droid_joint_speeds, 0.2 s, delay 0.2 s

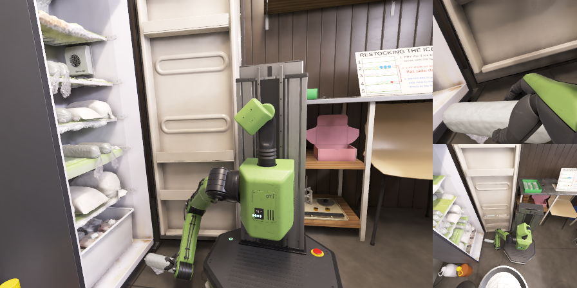R joints -49 36 104 -112 -146, -39 -500 82, -13 -78 -61, -99 7 12, 42, tips 15 17 124, 21 74 125, 4 74 125, -12 72 122. Torso joints 32. Base. Camera 840 102 882, -92 -33 -19, -33 94 -5

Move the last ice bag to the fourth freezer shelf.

[0.01, 0.00, -0.03, 0.02, -0.01, 0.72, 0.000, 0.000, 0.000, 0.000, 0.000, 0.000, 0.000, 0.000, 0.000, 0.000, 0.000, 0.000, 0.100, 0.000, 0.000, 0.00]
